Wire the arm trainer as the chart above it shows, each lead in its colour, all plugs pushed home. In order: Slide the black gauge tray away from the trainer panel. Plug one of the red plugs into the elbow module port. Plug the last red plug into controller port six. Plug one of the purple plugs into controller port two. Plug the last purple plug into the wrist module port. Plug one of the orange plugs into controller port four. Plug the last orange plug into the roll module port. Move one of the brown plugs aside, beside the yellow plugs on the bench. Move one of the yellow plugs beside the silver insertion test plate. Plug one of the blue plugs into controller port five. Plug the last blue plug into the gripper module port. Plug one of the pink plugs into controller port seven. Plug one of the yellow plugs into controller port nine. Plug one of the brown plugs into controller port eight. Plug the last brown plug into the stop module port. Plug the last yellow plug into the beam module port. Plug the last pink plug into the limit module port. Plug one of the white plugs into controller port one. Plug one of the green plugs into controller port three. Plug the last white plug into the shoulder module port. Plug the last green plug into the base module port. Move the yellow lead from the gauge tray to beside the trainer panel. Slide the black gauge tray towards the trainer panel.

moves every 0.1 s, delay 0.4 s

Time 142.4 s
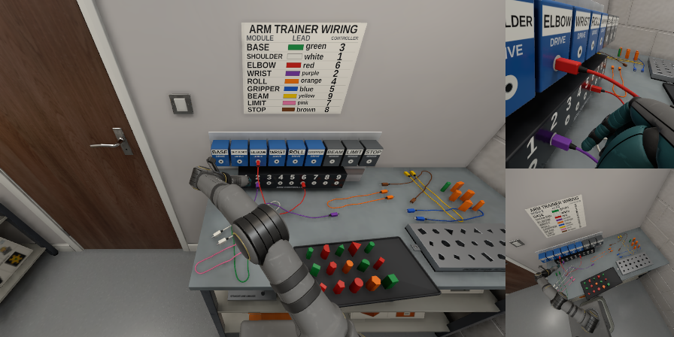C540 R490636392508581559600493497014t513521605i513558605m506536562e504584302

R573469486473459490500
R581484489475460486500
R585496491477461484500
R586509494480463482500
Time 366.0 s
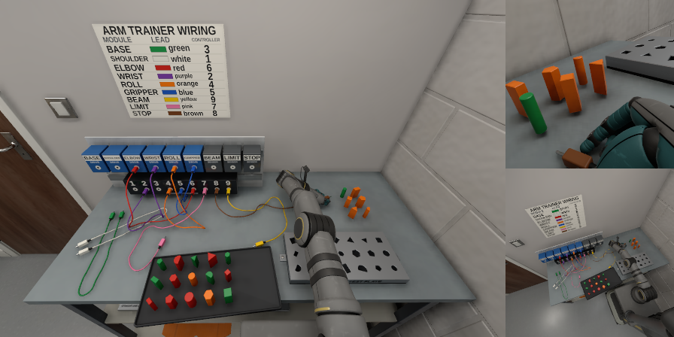C540 R581665397567559545551509414008t513524605i513553606m506536562e540614323

Rt501508497i501492497m500500498
Rt501512496i502488495m500500497
Rt500507497i501493497
Rt500505498i500495498m500500497
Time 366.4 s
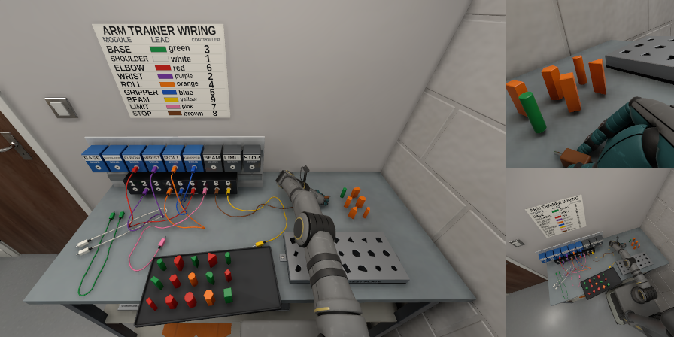C540 R581665397567559545551509414004t513527605i513550606m506536562e540614323

Rm500500497
hold
Rm500500497
hold
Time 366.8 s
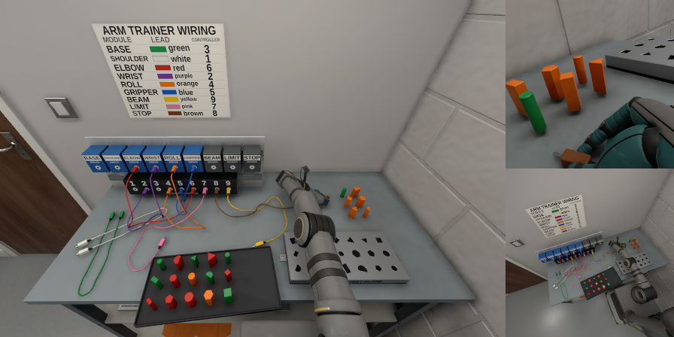C540 R581665397567559545551509414003t513527604i513549605m506537559e540614323

hold
R500489499501499498500
R498477498501498496500
R494466496502494493500
R489462492503490491500
R485461491503486490500
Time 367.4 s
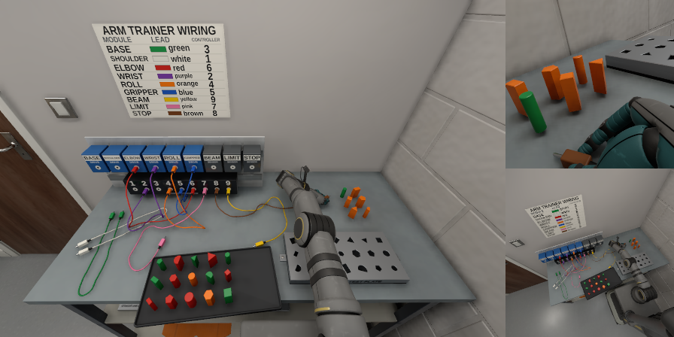C540 R581665397567559545551509414003t513527604i513549605m506537555e540614323

R483462489503484491500t501507498i501494498m500501499
R481464491502483492500t501508498i501492497
R479467492502483493500t501510498i501491497m500501498
R477469492502482494500t501508498i501492498
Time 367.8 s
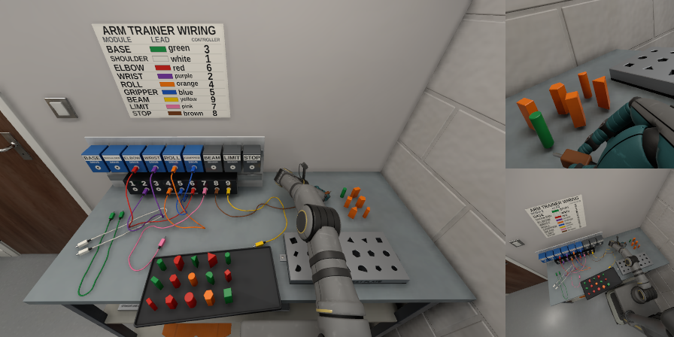C540 R578655396568552552558506419003t513527604i513549605m506537555e540597320

R476471492502482495500t501505499i501495499
R474472492502481496500m500500501
R472475492501481498500t501505498i501494497
R469477492500481499500t501507498i501492497
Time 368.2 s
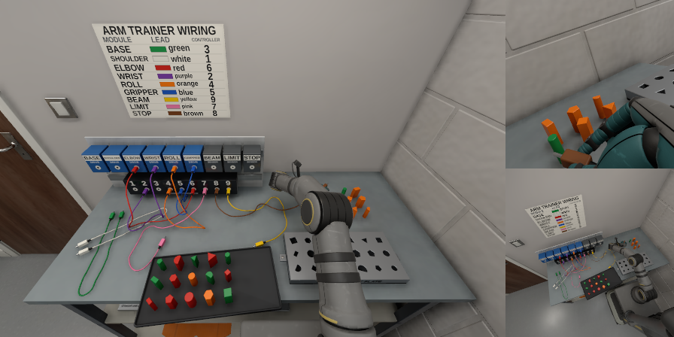C540 R572643394561544566573502432003t513528604i513549605m506538554e538582314

R467478491499481500500t501505499i501494498
R465480491499481500500i501495499
R463481491498481501500
R460482491497481501500t501506498i501494498
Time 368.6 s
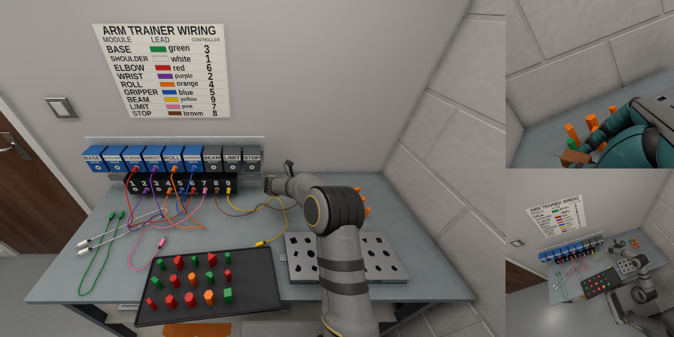C540 R563634392547541579586500449003t513527604i513549605m506538554e537571305

R457483491496481501500t501505498
R454485491495481501500t501506498
R450487492494482501500t500505499m500499500
R448491494494485501500
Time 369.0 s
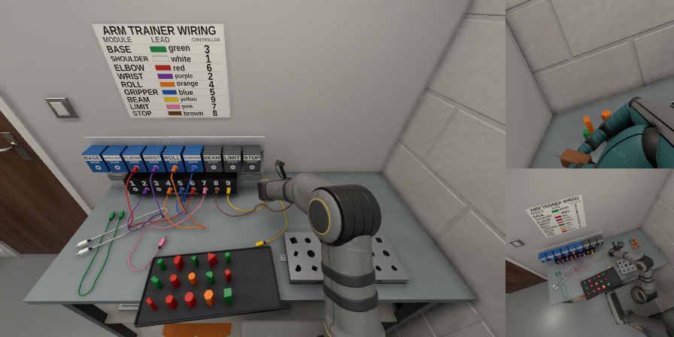C540 R552628389531542586594500466004t513527604i514549605m506538554e536565299

R446494497494487501500
R445497499494490500500t501506498i500495498
R445499500494492500500
R445501500493493500500
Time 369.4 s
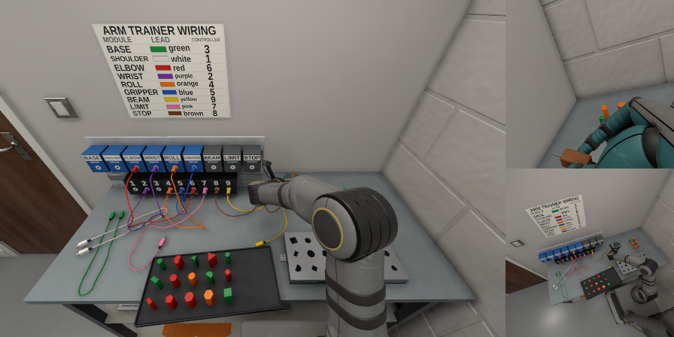C540 R534623386510547588599500489003t513527604i514549605m506537554e534559290

R447501502493494500500
R457501507
R470501512496497500500
R485501511i501494498
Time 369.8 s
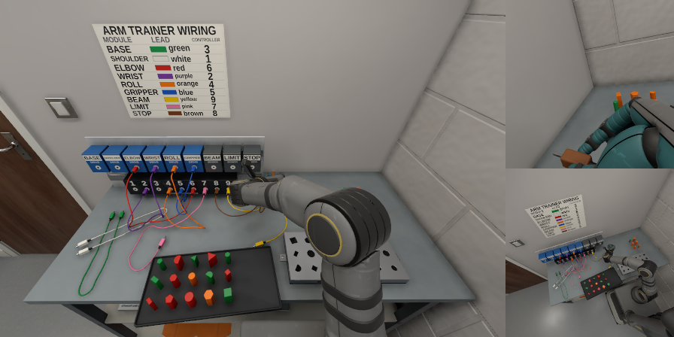C540 R518622386500552585600500500003t513527604i513549605m506537554e531560290

R494500507t501505499
hold
Ri501495499
hold
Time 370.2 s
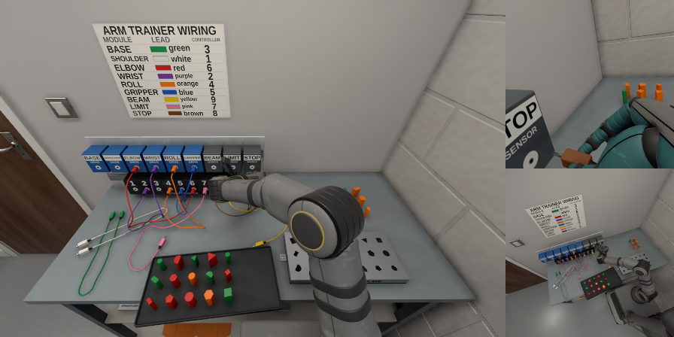C540 R502622388496558581600500505003t513528604i513549605m506537554e526565296

hold
hold
hold
hold
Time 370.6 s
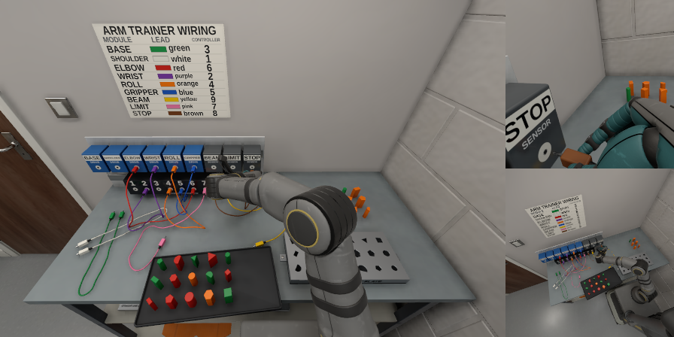C540 R501622389495559581600500506003t513527604i513549605m506537554e526565297

hold
R501500502499501500500
R501499504497501500500
R500499505496502500500
R500499505496502500500
R501499505497501500500
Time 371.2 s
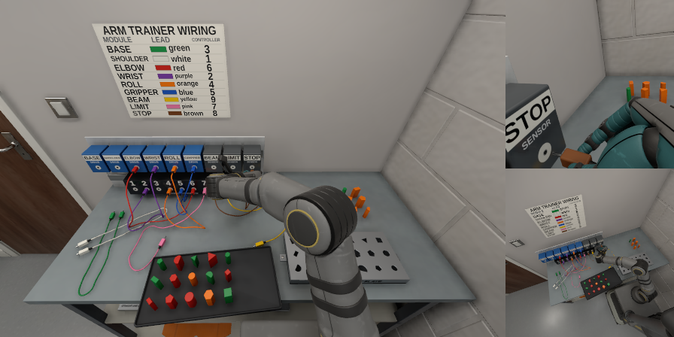C540 R501622389495559581600500506003t513528604i514550605m506537554e526565297

R501499506
R501499506
R501500506
R501500505
